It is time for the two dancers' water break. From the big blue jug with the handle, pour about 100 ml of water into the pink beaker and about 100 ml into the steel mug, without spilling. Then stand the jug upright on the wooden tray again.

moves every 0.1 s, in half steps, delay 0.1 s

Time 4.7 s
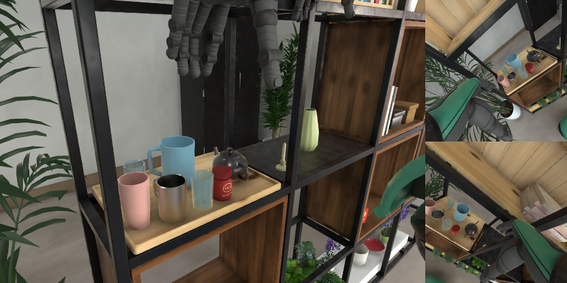C520 R554491403500600499440500580096t515488623i521606624m504606625r487607622l472604602e641485404 L506512329501600499560499420096t515512623i521394624m504394625r487393622l472396602e533518247

hold
R501504496501500502500
R501514489499502504500
R501532481498504509500
R498550471498506515500
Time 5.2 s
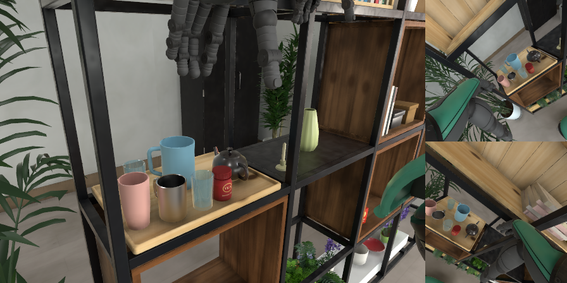C520 R554493401497600499440499580096t515488623i521606624m504606625r487607622l472604602e642485405 L506512329501600499560499420096t515512623i521394624m504394625r487393622l472396602e533518247

R490570467500508523500
R484584467498510528500
R475592478497510532500e527510521
R465592494495512533500e518510518
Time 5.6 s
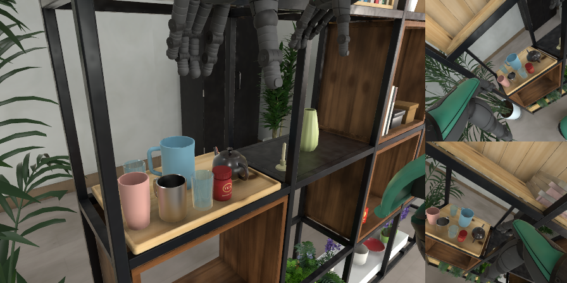C520 R551508395480598499447490584096t515488623i521606624m504606625r487607622l472604602e648486410 L506512329501600499560499420096t515512623i521394624m504394625r487393622l472396602e533518247

R457588510495512533500
R450582523492512531500
R445576533492512531500
R441572542492512529500
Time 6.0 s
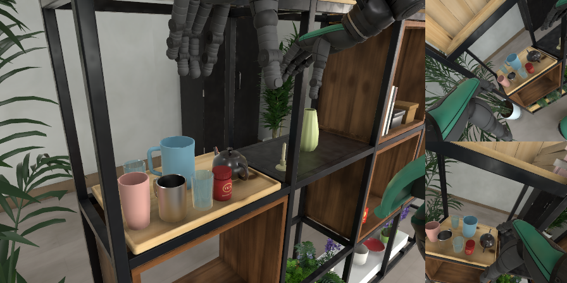C520 R540526398458591498457482589096t515488623i521606624m504606625r487607622l472604602e649489414 L506512329501600499560499420096t515512623i521394624m504394625r487393622l472396602e533518247

R439566547492512529500
R437560550491510528500
R436558552491510528500e457524517
R435554556491512528500
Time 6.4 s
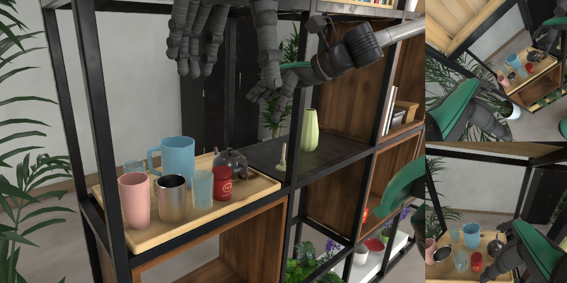C520 R526539407440580497468480593096t515488623i521606624m504606625r487607622l472604602e642494418 L506512329501600499561499420096t515512623i521394624m504394625r487393622l472396602e533518247

R433552557491512528500
R431552558489510526500
R429550558489510526500
R431548556489512526500
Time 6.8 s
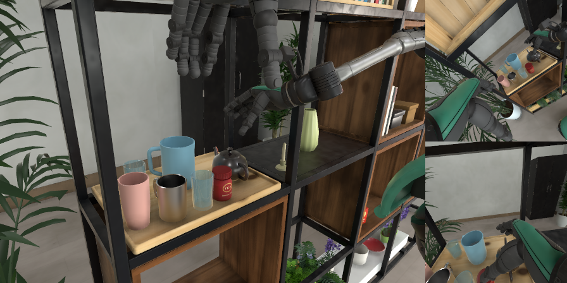C520 R512550419426567496479482596096t515488623i521606624m504606625r487607622l472604602e632501423 L506512329501600499561499420096t515512623i521394624m504394625r487393622l472396602e533518247

R438544545490510524500
R449536538492508521500e457546508
R460526528494506516500
R474514518495506512500
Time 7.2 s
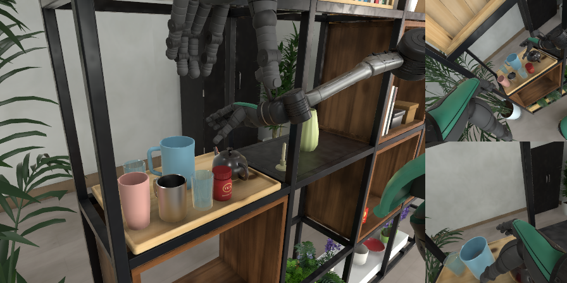C520 R499559428416554496487487598096t515488623i521606624m504606625r487607622l472604602e622512426 L506512330501600499560499420096t515512623i521394624m504394625r487393622l472396602e533518247

R488508510
R495502504
hold
R500498500
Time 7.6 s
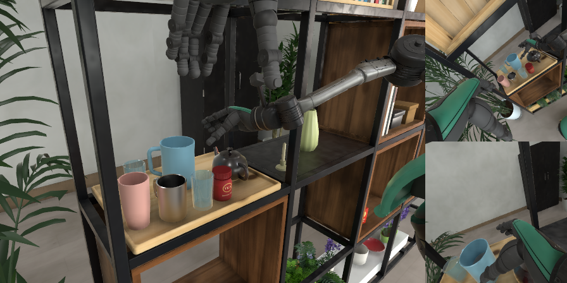C520 R496560429414551497489488599096t515488623i521606624m504606625r487607622l472604602e619516426 L506512329501600499560499420096t515512623i521394624m504394625r487393622l472396602e533518247

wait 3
R501498502
hold
hold
R500498500
Rt500499499i500502499
Rt500492497i500509496m500505498r500502499
Rt498485492i500516491m500513492r500510495l499505497
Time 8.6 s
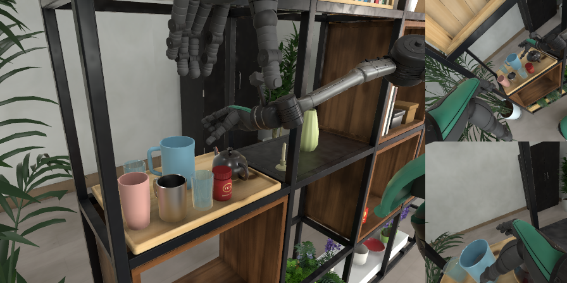C520 R496560429414551497489488599096t515488623i521606624m504606625r487607622l472604602e619516426 L506512329501600499560499420096t515512623i521394624m504394625r487393622l472396602e533518247

Rt499480487i500522485m500519487r500514491l499511492
Rt501483487i500515488m500518486r500521485l498518484
Rt501490490i500511489m500513489r500515488l499514487
Rt501495495r500510492
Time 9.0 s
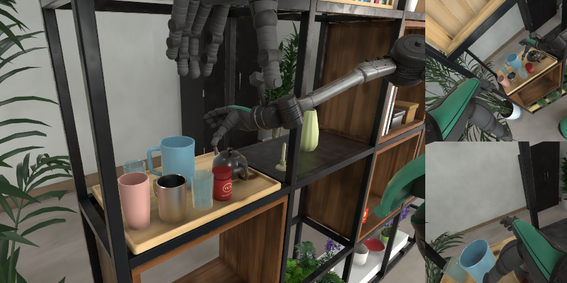C520 R496560429414551497489488599096t515467610i521625612m504626612r487624610l470618592e619516426 L506512329501600499560499420096t515512623i521394624m504394625r487393622l472396602e533518247

Rt498498498m500503498r500504496l499504495
Rt500500499i500499500m500500501r500499501l500501498
R498504499t500506505i500492506m500494505r500492506l502494507
R489510499t501512509i500488510m500488510r500488510l502490510
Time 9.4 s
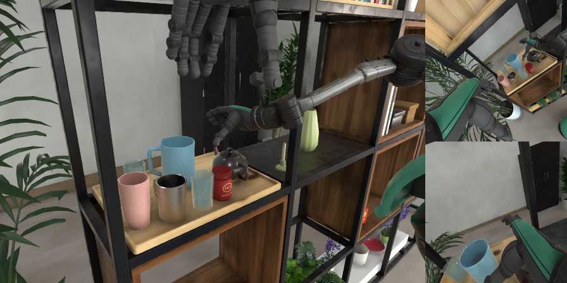C520 R496560429414551497489488599096t514464607i521629608m504630609r487630606l470622587e619516426 L506512329501600499560499420096t515512623i521394624m504394625r487393622l472396602e533518247

R477522498i500489509m500487510r500488509l501495505
R463534496t500509506i500491507m500489508r500495504l500495504
R453544495t500506504m500494504r500495503l500497502
R448548494t500504503i500497502m500497502r500497502
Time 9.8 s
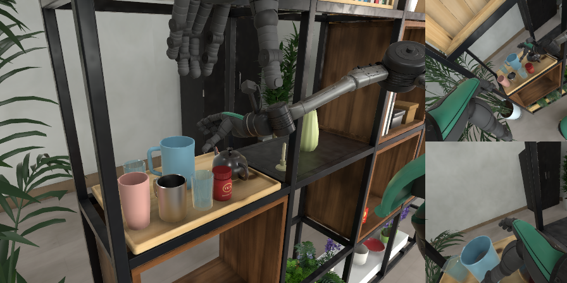C520 R491566429414551497489488599096t515476616i521616618m504616620r487618615l472612596e614519425 L506512329501600499560499420096t515512623i521394624m504394625r487393622l472396602e533518247

R450544494501500502500t500501501i500496501m500498500
R457540494t500508503i500490504m500494502e463552486
R465532496t500497498i500501500m500500501e471554492
R474524497t500501500i500502499m500501500e479540492
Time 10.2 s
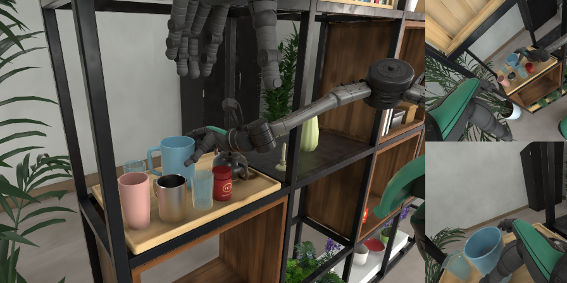C520 R480575428414551497489488599096t515482619i521609621m504612621r488615617l473609599e604529421 L506512329501600499560499420096t515512623i521394624m504394625r487393622l472396602e533518247

R480514497t500497499i500505498m500503499l499504497e483530492
R489510497t501500500e493522498
R496502499t500499500e496514501
Re501510504
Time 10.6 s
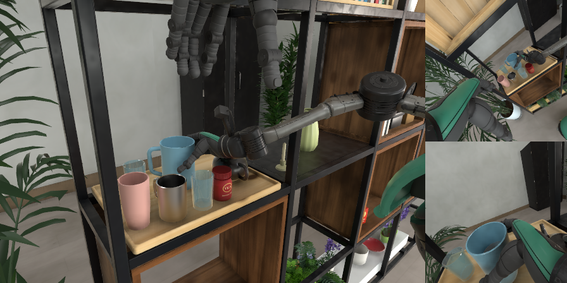C520 R477578427414551497489488599096t515480619i521614620m504614621r487615617l472611598e601536420 L506512329501600499561499420096t515512623i521394624m504394625r487393622l472396602e533518247

R500500500l500501499
hold
Rt500502501i500499501l500499501
Rt500506503i500495503m500495503r500495503l500491506
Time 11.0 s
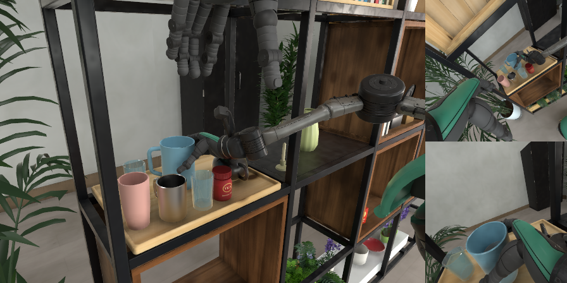C520 R477578427414551497489488599096t515479619i521614620m504614621r487615617l473610598e601538420 L506512329501600499560499420096t515512623i521394624m504394625r487393622l472396602e533518247

Ri500494503
Rt500506503i500493504m500495503r500495503l500493504
Rt500504502i500494503m500495502r500495502l500497502
Rt500503502m500495502r500495502l500496502
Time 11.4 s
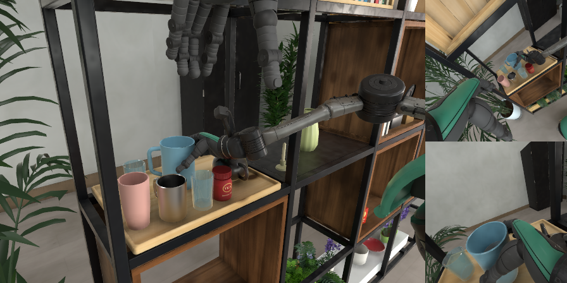C520 R477578427414551497489488599096t515485622i521607623m504609624r488610620l473600604e601537420 L506512329501600499560499420096t515512623i521394624m504394625r487393622l472396602e533518247

Rt500504502i500501500m500495501r500495501l499495502
Rt500502500m500496500r500496501l500497502
Rt500501500m500495500r500495500
Rm500495500r500495500l500497502
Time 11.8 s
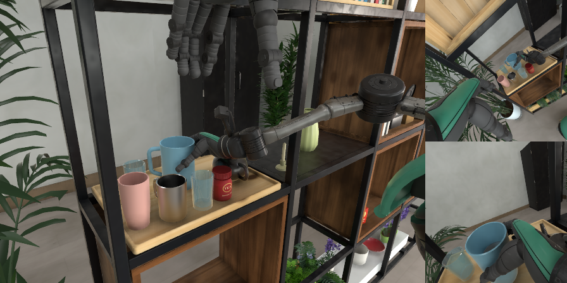C520 R477578427414551497489488599096t515488623i521607624m504603625r488604622l472596607e601537420 L506512329501600499560499420096t515512623i521394624m504394625r487393622l472396602e533518247

Rt500498499m500494500r500495500l500491503
Rm500495500r500495500l500497501
Rm500495500r500495500l500497501
Rt500498500m500495500r500495500l500499499
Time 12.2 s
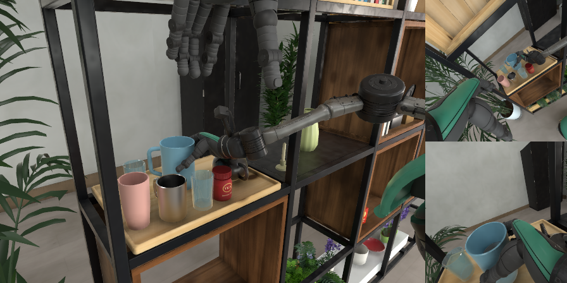C520 R477578427414551497489488599096t515487622i521607624m504597625r488597622l473587610e601537420 L506512330501600499560499420096t515512623i521394624m504394625r487393622l472396602e533518247

Rm500495500r500495500l499498500
Rm500495500r500495500l499499499
Rt500503501i500498501m500499500r500501500l499510497
Rt500521504i500489503m500495500l499513496
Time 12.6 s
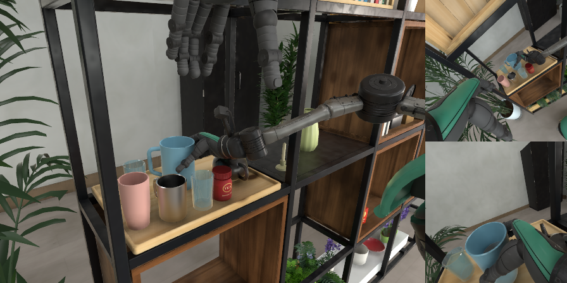C520 R477578427414551497489488599096t515485622i521607624m504592625r488591622l473583611e601537420 L506512330501600499560499420096t515512623i521394624m504394625r487393622l472396602e533518247

Rt501538505i500480505m500491500
Rt501547501i499476504m500486499
Rm500485499
R501496502t501549501i500474503m500480498r500495500l500496502
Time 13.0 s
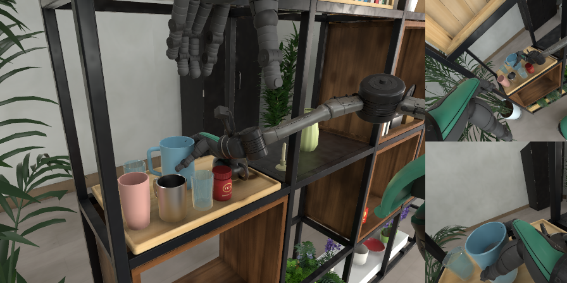C520 R477578427414551497489488599089t515492624i520601626m504592625r488594622l472595607e601537420 L506512329501600499560499420096t515512623i521394624m504394625r487393622l472396602e533518247

R501488502t501549500m500480497
R498474501i500478502e504500505
R500458500i500480502r500494500e509508510 L502498499
R502446499e510506512
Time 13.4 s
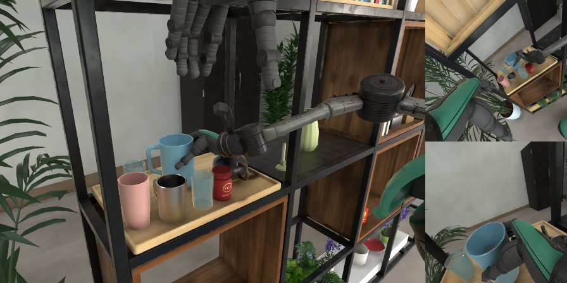C520 R476575427414551497489488599087t513492624i520597626m503592625r488591622l472591608e601537421 L505512330501600499560499420096t515512623i521394624m504394625r487393622l472396602e533518247

R502436499e512506511
R502436499e509510510
R502442501t505549500i500482502r500494500e506502507
R500456500
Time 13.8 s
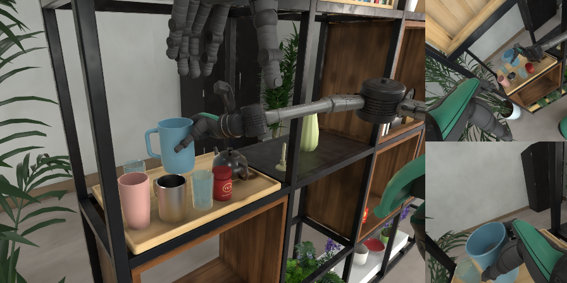C520 R477563427414551497489488599087t513492624i520596626m503592625r487590621l472591608e603539423 L506511329501600499560499420096t515512623i521394624m504394625r487393622l472396602e533518247

R499472498
R501482498
hold
hold
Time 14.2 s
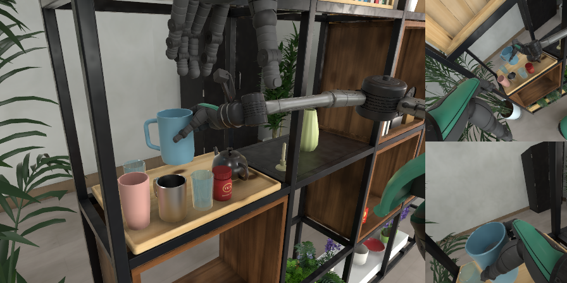C520 R477558427414551497489488599087t515492624i520597626m503592625r487590621l472591608e603538423 L506512329501600499560499420096t515512623i521394624m504394625r487393622l472396602e533518247

hold
hold
hold
hold
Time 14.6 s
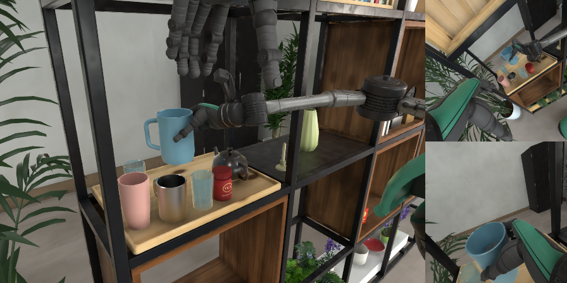C520 R477558427414551497489488599087t515492624i520597626m503592625r487590621l472591608e603537423 L506512330501600499560499420096t515512623i521394624m504394625r487393622l472396602e533518247

hold
R501498496502498499500t502549500m501480498
R498498492506496498500
R494496485512492497500
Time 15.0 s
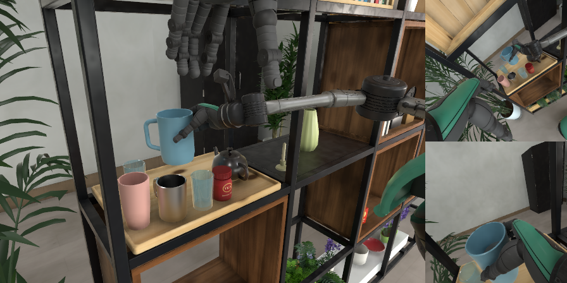C520 R477558427414552497488487598087t515492624i520597626m503592625r487590621l472591608e603537423 L506512330501600499560499420096t515512623i521394624m504394625r487393622l472396602e533518247

R492494479515488496500
R488492474519486494500e494500493
R488490472523484493500e491510492
R485492471525482493500
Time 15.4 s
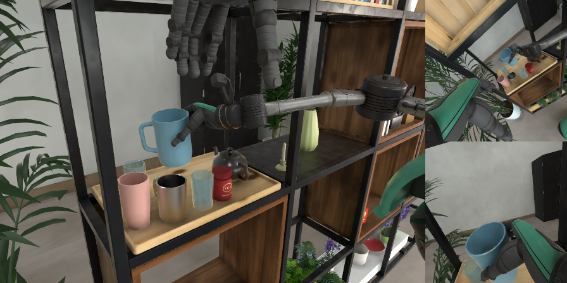C520 R474558423417555496479476595087t515492624i520597626m503592625r487590621l472591608e602537422 L506512329501600499561499420096t515512623i521394624m504394625r487393622l472396602e533518247

R485490471523482493500
R485492471522484491500
R485490469522484491500e488498487
R484488467525482493500e486506489
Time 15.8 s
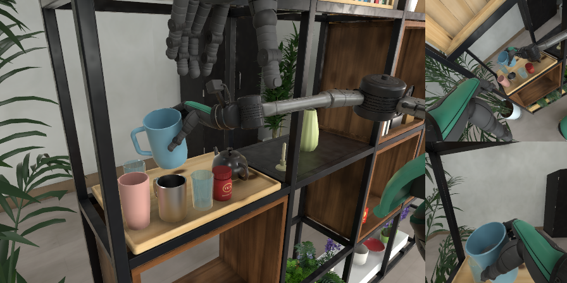C520 R471557416421561496466462586087t515492624i520597626m503592625r487590621l472591608e600536419 L506512330501600499561499420096t515512623i521394624m504394625r487393622l472396602e533518247

R485490471525482493500e488504489
R485488471523482493500
R485490469523484493500
R483488470525484493500t501548501i500483502e488492481
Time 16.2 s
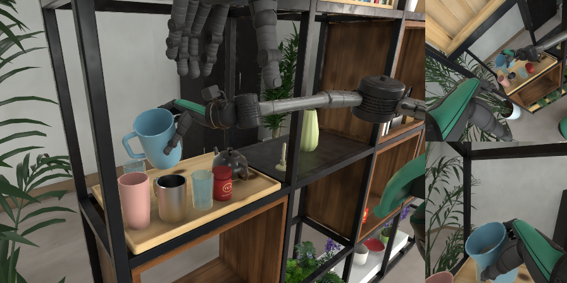C520 R467555410425566497453451573087t515491624i520597626m503592625r487590621l472591608e598537417 L506512330501600499560499420096t515512623i521394624m504394625r487393622l472396602e533518247

R482490466524482491500e486502481
R482492468522482491500e489504482
R483492470521484494500e483498478
R486498473521486494500e488494479
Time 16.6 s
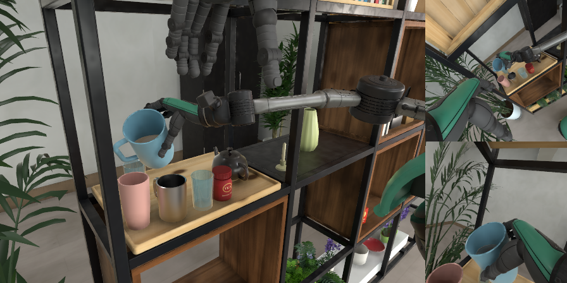C520 R463554403430571499441443557088t515491624i520597626m504592626r487589622l472591608e595536412 L506511329501600499561499420096t515512623i521394624m504394625r487393622l472396602e533518247

R486500475519488494500e488502481
R490500480515490496500e490508486
R493506483512492497500
R497504488508494498500
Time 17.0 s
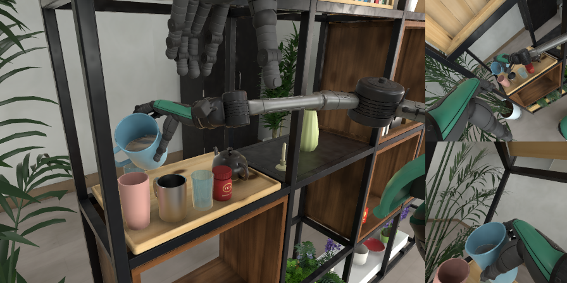C520 R460555399433574503434439544088t515491624i520597626m504592626r487589622l472591608e592537408 L506512329501600499561499420096t515512623i521394624m504394625r487393622l472396602e533518247

R498500494
R499498498502498501500
hold
Rt499548501i501484502r500495501
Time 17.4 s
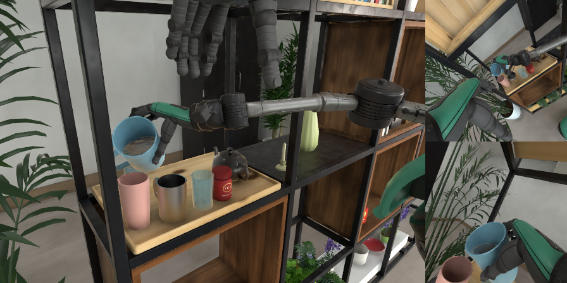C520 R460556397433574503433438541088t515491624i520597626m504592626r487589622l472591608e591537407 L506512329501600499560499420096t515512623i521394624m504394625r487393622l472396602e533518247

hold
hold
hold
hold
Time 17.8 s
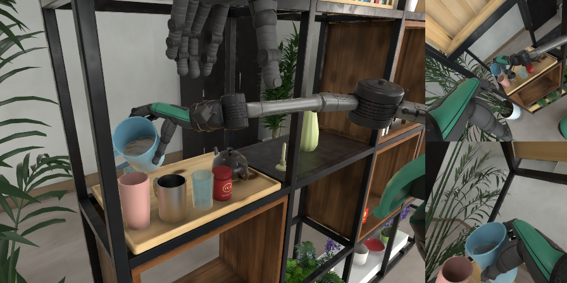C520 R460556398433574503433438541088t515491624i520597626m504592626r487589622l472591608e591537407 L506512329501600499560499420096t515512623i521394624m504394625r487393622l472396602e533518247

hold
hold
hold
hold
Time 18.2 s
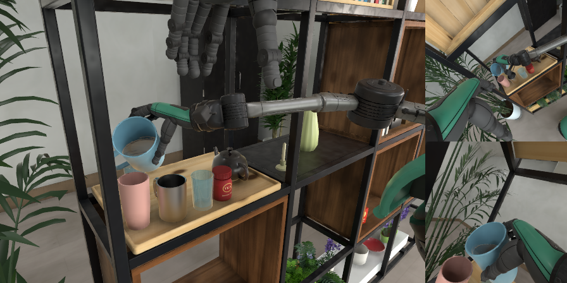C520 R460556398433574503433438541088t515491624i520597626m504592626r487589622l472591608e591537407 L506512329501600499560499420096t515512623i521394624m504394625r487393622l472396602e533518247

hold
R502496499510502497500
R501496498520504496500
R500498494526504497500
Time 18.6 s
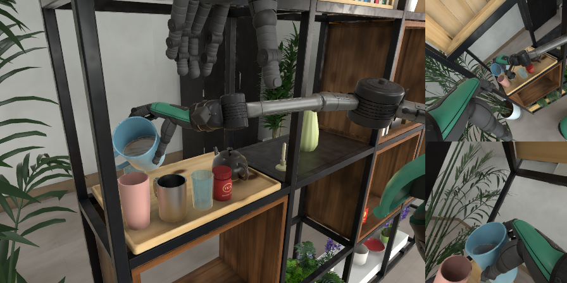C520 R460556398434575507433437539088t515491624i520597626m504592626r487589622l472591608e591537407 L506512330501600499560499420096t515512623i521394624m504394625r487393622l472396602e533518247

R500502492529502498500e492504488
R500504494527502498500e492516494
R500504494523500500500
R500502494516500499500
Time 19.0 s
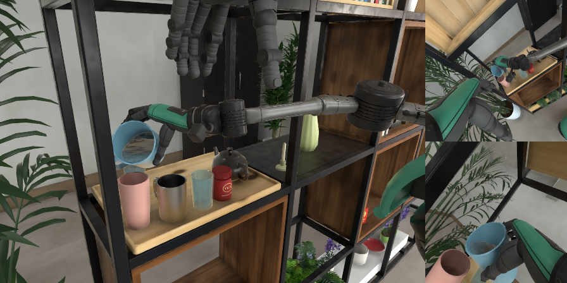C520 R459557397435573522432432528088t515491624i520597626m504592626r487589622l472591608e590538404 L506512329501600499560499420096t515512623i521394624m504394625r487393622l472396602e533518247

R503502495510500499500
R503500497506500500500
R502498499506500500500
R502498499
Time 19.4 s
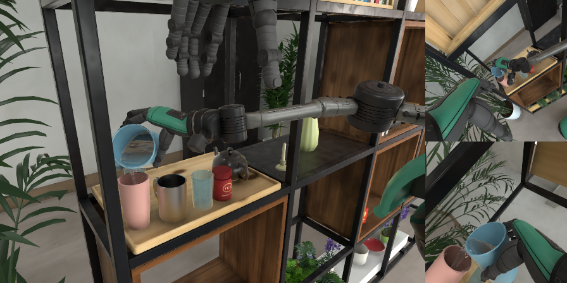C520 R459558396436572527432430523088t515491624i520597626m504592626r487589622l472591608e589538403 L506512329501600499560499420096t515512623i521394624m504394625r487393622l472396602e533518247

R502498499504500499500
R501498498504500501500
R501498498504500501500
R501498498504500501500
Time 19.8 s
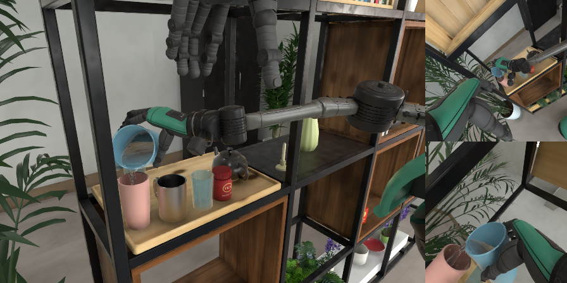C520 R459558396436571529432430521088t515491624i520597626m504592626r487589622l472591608e589538403 L506512330501600499560499420096t515512623i521394624m504394625r487393622l472396602e533518247

R501498498504500499500t500547501i500485502r501496500
R501498498504500499500
R501498498504500501500
R501498498504500501500
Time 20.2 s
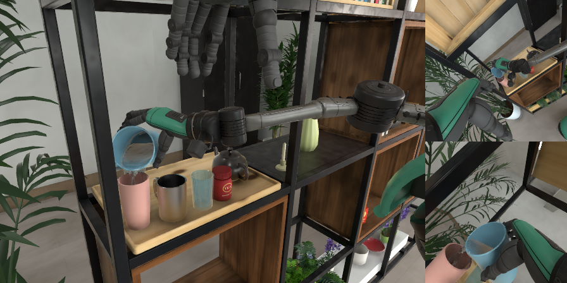C520 R459558396436570531432430519088t515491624i520597626m504592626r488590622l472591608e589538402 L506512329501600499560499420096t515512623i521394624m504394625r487393622l472396602e533518247

R501498498504500501500
R501498498506500498500
Re501506502
hold
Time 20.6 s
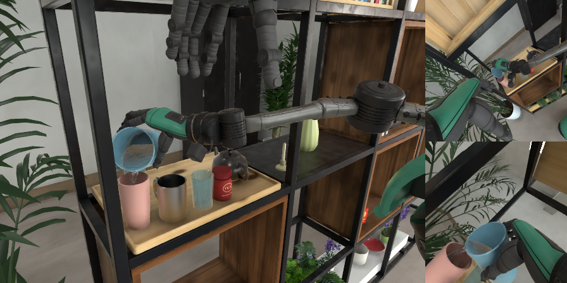C520 R459558396436570533431429517088t515491624i520597626m504592626r488590622l472591608e589538402 L506512329501600499560499420096t515512623i521394624m504394625r487393622l472396602e533518247

R502498501
R503492503494500502500
R504494505486500502500
R502490508478500502500
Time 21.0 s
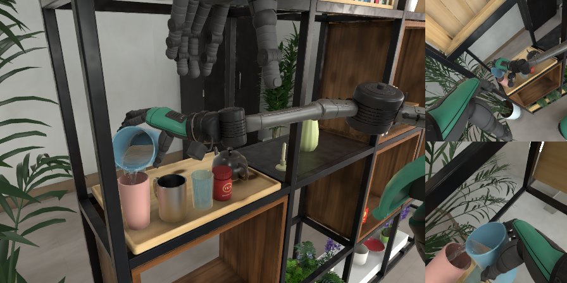C520 R459558396436570531432429519088t515491624i520597626m504592626r488590622l472591608e589539403 L506512329501600499560499420096t515512623i521394624m504394625r487393622l472396602e533518248

R502488508473500502500
R502488508473500502500
R502492508477500500500
R501492504484500501500
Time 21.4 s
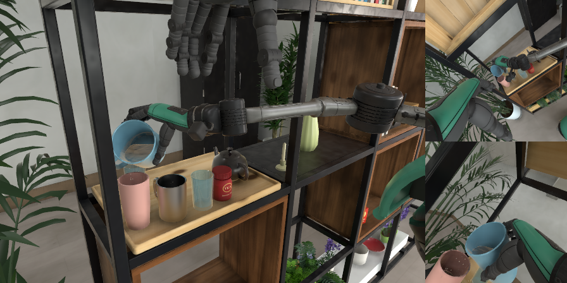C520 R459556397435574518432433532088t515491624i520597626m504592626r488590622l472591608e590539405 L506512329501600499561499420096t515512623i521394624m504394625r487393622l472396602e533518248

R501494502488500501500
hold
hold
hold
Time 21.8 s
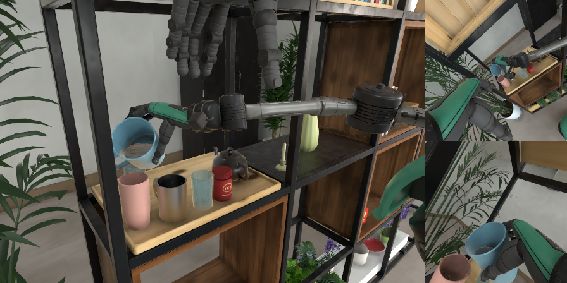C520 R459556398435575512433436537088t515491624i520597626m504592626r488590622l472591608e590540405 L506512329501600499560499420096t515512623i521394624m504394625r487393622l472396602e533518248

hold
hold
hold
hold
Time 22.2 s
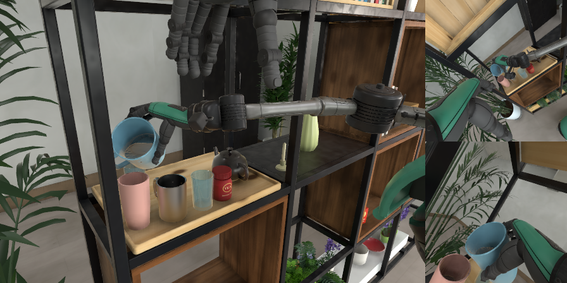C520 R459556398435575512433436536088t515491624i520597626m504592626r488590622l472591608e590540405 L506512329501600499560499420096t515512623i521394624m504394625r487393622l472396602e533518248

hold
hold
hold
hold
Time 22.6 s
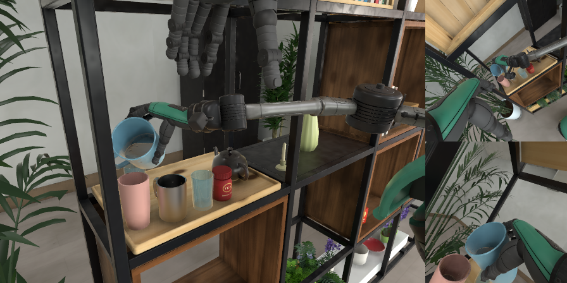C520 R459556398435575512433436536088t515491624i520597626m504592626r488590622l472591608e590540405 L506512329501600499560499420096t515512623i521394624m504394625r487393622l472396602e533518248

R509498502500502500500
R518498505502506499500
R532498509503510497500
R545500512503514495500
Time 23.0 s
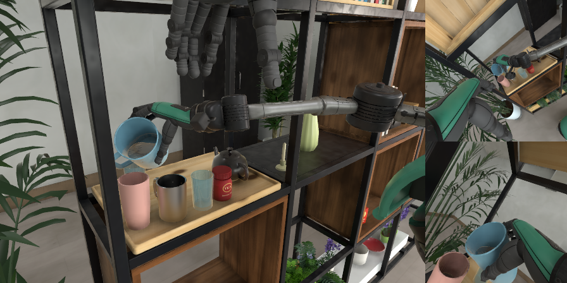C520 R462556398435575514434436538088t515491624i520597626m504592626r488590622l472591608e591539407 L506512329501600499560499420096t515512623i521394624m504394625r487393622l472396602e533518248

R557506517503518495500
R561510516503518495500
R558510514505518494500
R550508513505516494500
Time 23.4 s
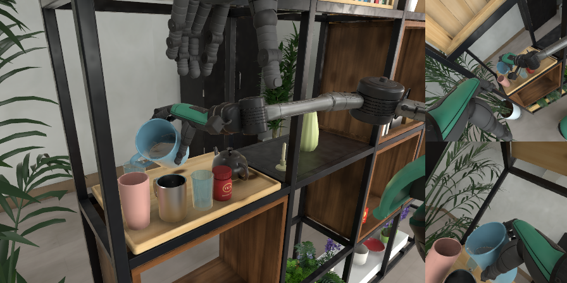C520 R473558402440577523437437545088t515491624i520597626m504592626r488590622l472591608e596537414 L506512329501600499560499420096t515512623i521394624m504394625r487393622l472396602e533518248

R540508509503514497500
R531508508501510498500e511506516
R521504506501506498500e505508509
R513502502501504498500e501500502
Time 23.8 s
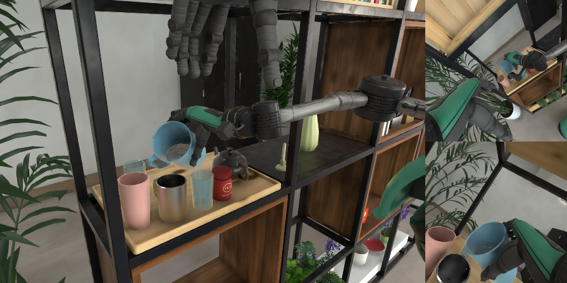C520 R481560404444577530440437549088t515491624i520597626m504592626r488590622l472591608e599537418 L506511329501600499560499420096t515512623i521394624m504394625r487393622l472396602e533518247

hold
hold
hold
Rt500546501i501486502m500480498r499495501
